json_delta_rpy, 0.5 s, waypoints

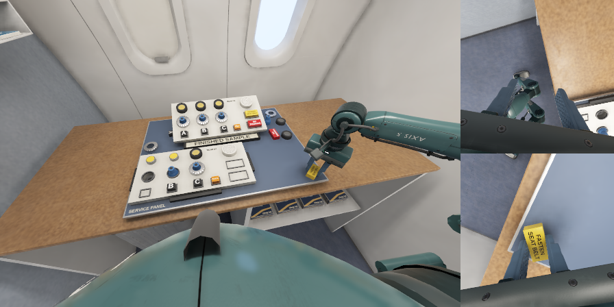R 388 -336 45, 0 0 -100, 72 69 0, 27. L 239 438 196, 0 0 -100, 92 -40 0, 60. Base. Head -7 47. Camera 108 -10 468, 68 -9 -73, -13 -99 0

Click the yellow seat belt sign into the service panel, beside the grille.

{"right": {"position": {"x": 17.1, "y": 74.8, "z": 36.4}, "rotation": {"roll": 0.1, "pitch": 0.0, "yaw": -9.3}, "grip": 0.00}, "left": {"position": {"x": -0.1, "y": 0.1, "z": 0.0}}}
